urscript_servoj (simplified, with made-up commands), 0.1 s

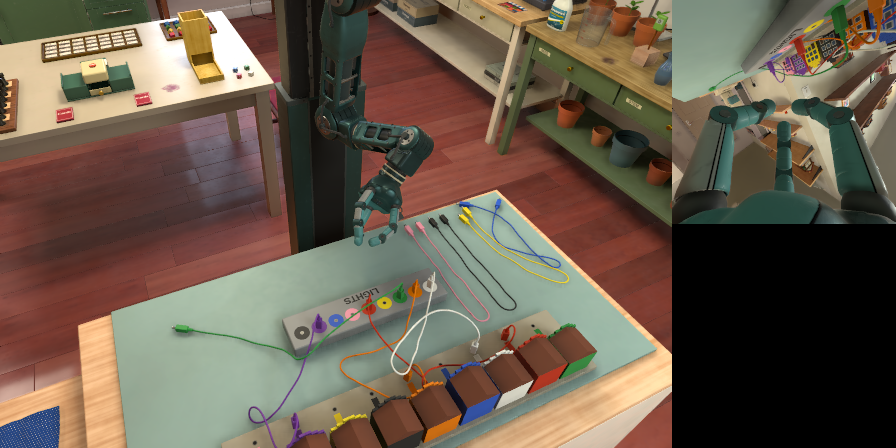R joints -20 -14 124 -48 -108 28, 395 -107 975, 68 -69 -25, 55 27 79, 24, tips 0 -20 152, 17 10 153, -18 10 153. Torso joints 739. Base. Camera 1028 -444 1708, -66 28 -70, 39 92 0
servoj([-0.3442, -0.2497, 2.1602, -0.8437, -1.8796, 0.4932])
rq_move(214)
set_thumb([0.000, -0.020, 0.152])
set_index([0.017, 0.010, 0.153])
set_middle([-0.018, 0.010, 0.153])
set_torso([0.739])
set_base([0.000, 0.000, 0.0000])

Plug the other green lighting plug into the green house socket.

servoj([-0.2077, -0.2428, 2.0952, -0.7989, -1.7473, 0.7196])
rq_move(215)
set_middle([-0.017, 0.010, 0.153])
set_base([0.000, 0.000, 0.0005])
